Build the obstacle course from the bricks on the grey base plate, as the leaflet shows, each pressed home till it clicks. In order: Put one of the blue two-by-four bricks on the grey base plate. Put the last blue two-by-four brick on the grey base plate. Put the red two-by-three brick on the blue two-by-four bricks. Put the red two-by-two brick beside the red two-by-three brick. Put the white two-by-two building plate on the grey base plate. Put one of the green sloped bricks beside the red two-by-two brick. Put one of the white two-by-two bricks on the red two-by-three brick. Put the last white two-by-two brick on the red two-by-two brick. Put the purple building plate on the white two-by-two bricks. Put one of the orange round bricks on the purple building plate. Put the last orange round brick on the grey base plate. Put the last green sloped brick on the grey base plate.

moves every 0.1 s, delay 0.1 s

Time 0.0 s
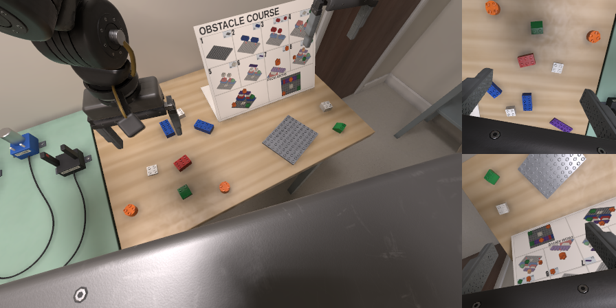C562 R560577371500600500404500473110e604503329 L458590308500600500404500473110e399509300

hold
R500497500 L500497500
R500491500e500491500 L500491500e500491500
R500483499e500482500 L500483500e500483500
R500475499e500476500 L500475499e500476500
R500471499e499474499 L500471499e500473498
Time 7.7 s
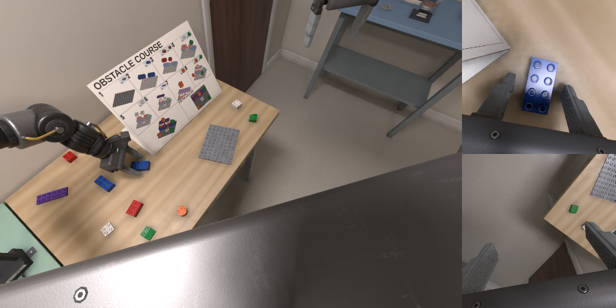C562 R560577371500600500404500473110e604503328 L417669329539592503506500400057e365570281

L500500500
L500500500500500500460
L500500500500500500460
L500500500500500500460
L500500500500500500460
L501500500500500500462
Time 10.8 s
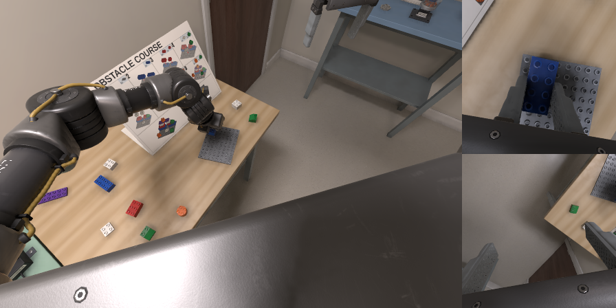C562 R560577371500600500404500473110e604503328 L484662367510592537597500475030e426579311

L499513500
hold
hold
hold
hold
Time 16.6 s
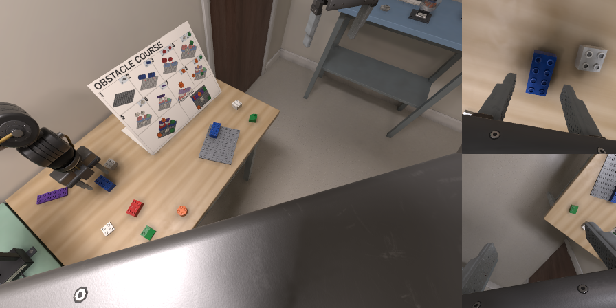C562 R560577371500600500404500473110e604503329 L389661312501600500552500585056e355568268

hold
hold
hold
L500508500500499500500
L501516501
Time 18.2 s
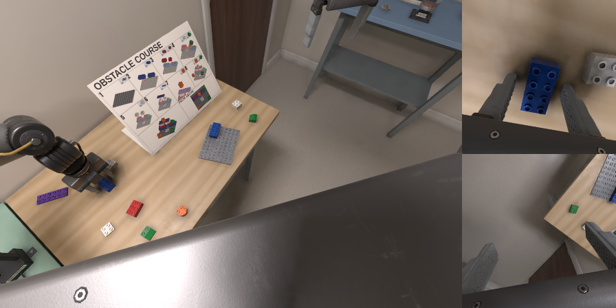C562 R560577371500600500404500473110e604503329 L389670312500600500552500585043e357573269

L500500500500500500464
hold
hold
hold
hold
L501489500500502500500
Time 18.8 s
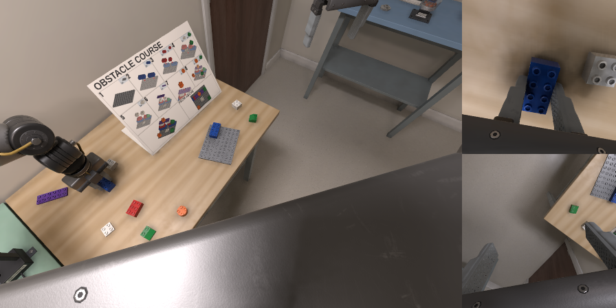C562 R560577371500600500404500473110e604503329 L389670312500600500552500585030e357573269

L506479501500506500500
L520476507500511500500e505485515
L537482513499516500500e516489529
L548488518499519500500e525488540
L552493519499520500500e531493542
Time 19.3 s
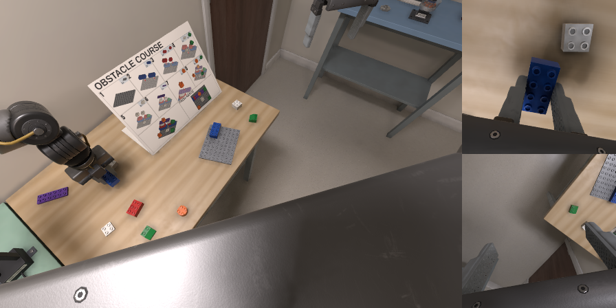C562 R560577371500600500404500473110e604503329 L401661317500600500568500573030e362568278

L552496519500520500500e533496539
L551497518500519499500e536494538
L552497518500520499500e539490538
L551498518500520500500e542492536
L552498519500520500500
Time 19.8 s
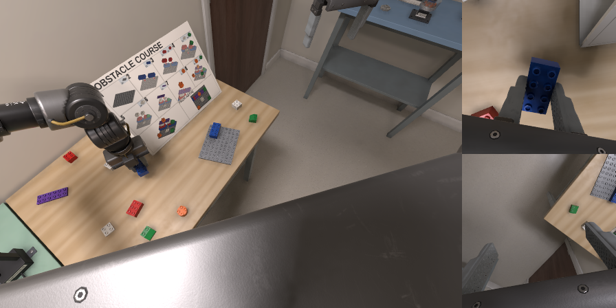C562 R560577371500600500404500473110e604503329 L430660327500600500591500542030e381564298

L552498518500519500500
L552497519500519500500
L552497518500519500500
L551498518500520500500
L551498518501520499500
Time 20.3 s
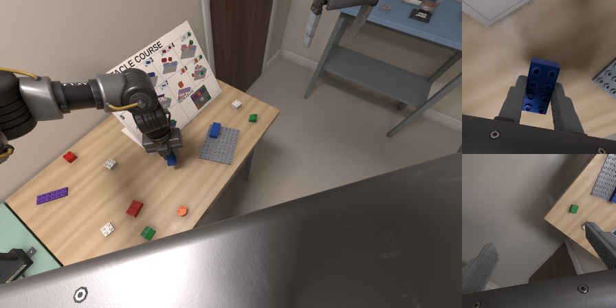C562 R560577371500600500404500473110e604503329 L456659336500600499600501509030e405564310

L552500519501520499500
L551502518501519500500
L545508516500518500500
L537513513500516500500
L521517508500510500500
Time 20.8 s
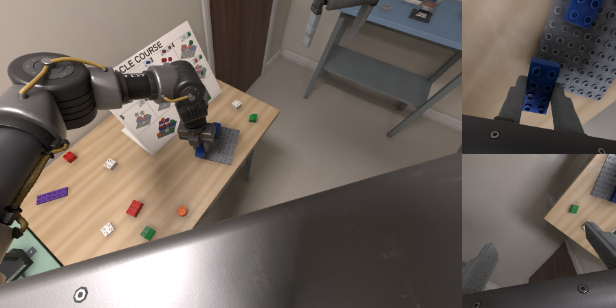C562 R560577371500600500404500473110e604503328 L478662344500600499598500479030e430565315

L508518503
L500512500501501499500
hold
hold
L500500500
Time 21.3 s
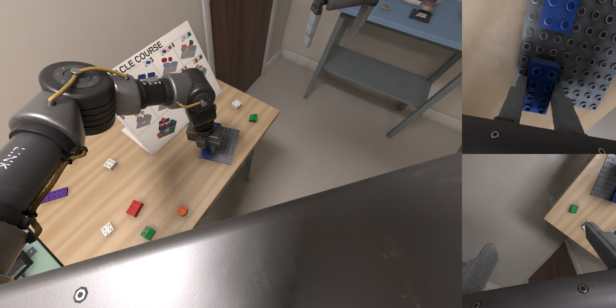C562 R560577371500600500404500473110e604503328 L479666344500600500597500477030e434568315

hold
hold
L499501501
L499502501500501500500
hold
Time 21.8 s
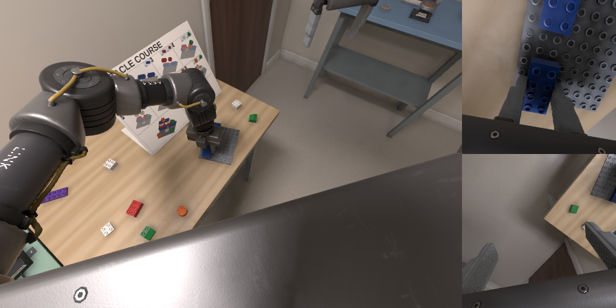C562 R560577371500600500404500473110e604503328 L479667345500600500597500476030e434569315

L500502499
L500503499
L500503499
L500502499
hold
hold
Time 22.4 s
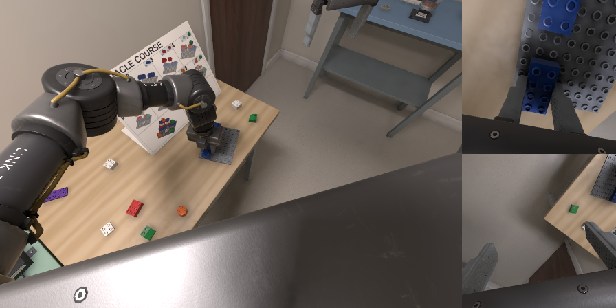C562 R560577371500600500404500473110e604503329 L479667345500600500597500476030e434569315

L500504499
L500506499
L500508499
L500510499499500500500
L500511499
L500512499
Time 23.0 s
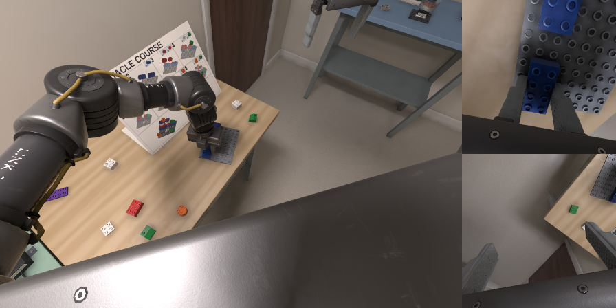C562 R560577371500600500404500473110e604503329 L479668345500600500597500476030e435570315

L500513499498500501500
L500515499
hold
hold
L500508499499500500500
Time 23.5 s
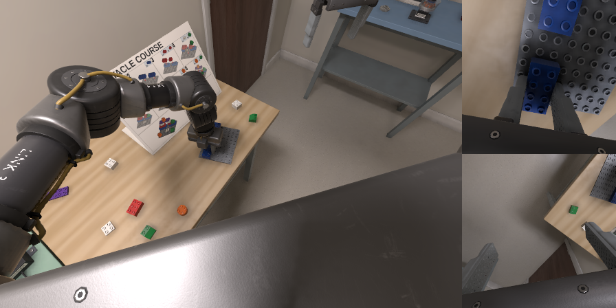C561 R560576371500600500404500473110e604503330 L479668346500600500597500476030e436570316

L500502499500500500516
L500500499
hold
hold
L500496499
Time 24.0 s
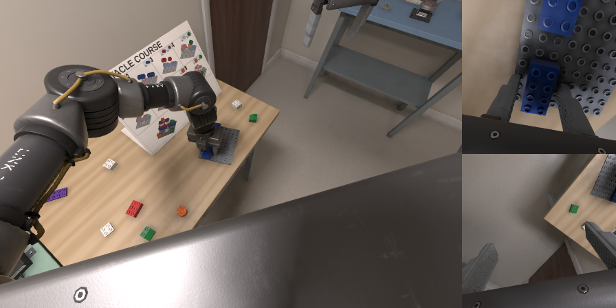C562 R560577370500600500404500473110e604503328 L479668344500600500597500476046e435570314

L500487500
L497477499500500500503
L485473488
L472476474499501500506
L462484464499502499500
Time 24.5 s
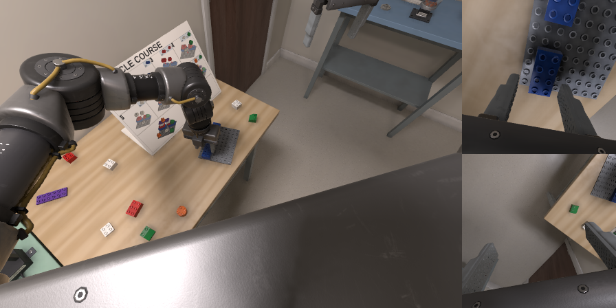C562 R560577370500600500404500473110e603503328 L471658338500600500597500475052e425563315

L457491460500503499503
L456497459500503500500
L456499459499502500503
L457500460499502500500
L457500459499502500500
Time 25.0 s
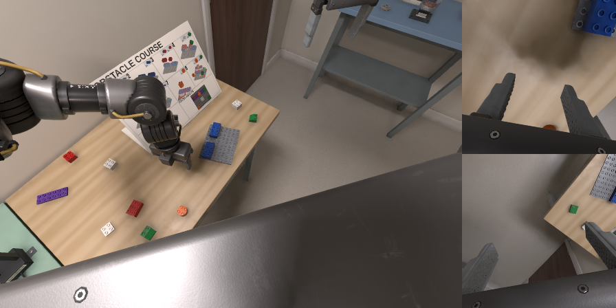C562 R560577371500600500404500473110e604503328 L452656320500600500596500471058e398562308

L457500459499502500500
L456500459499502500500
L456501459500503500500e457497471
L456502459
L460503463500502500500
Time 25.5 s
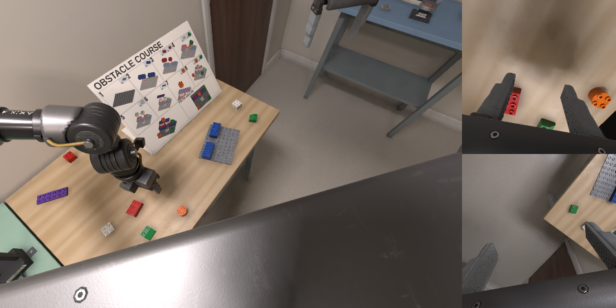C562 R560577371500600500404500473110e604503328 L430656300500600500595500467058e376561294

L465505467499502500500
L476511477
L488514489
L497511497
hold
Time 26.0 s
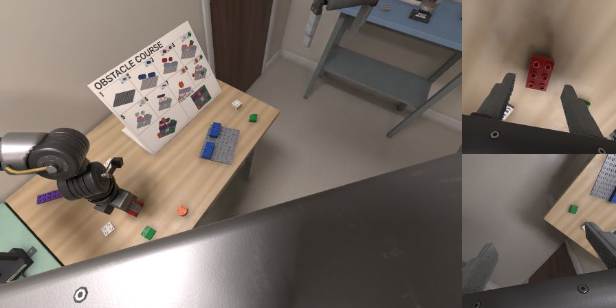C562 R560577371500600500404500473110e604503329 L420661290501600499594499466058e366565283

hold
hold
hold
L500508500
L500515501500501501500
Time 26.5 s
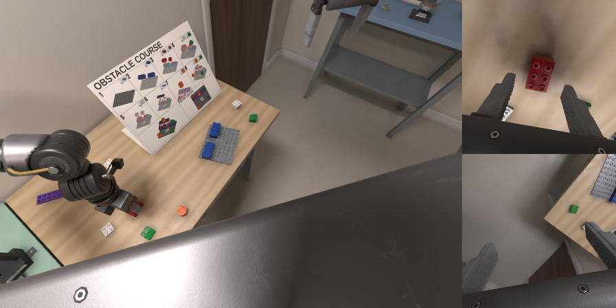C562 R560577371500600500404500473110e604503329 L420662290500600500594499466058e366566283

L500520501
L501518501
L501514500501500500500
L500508499
hold
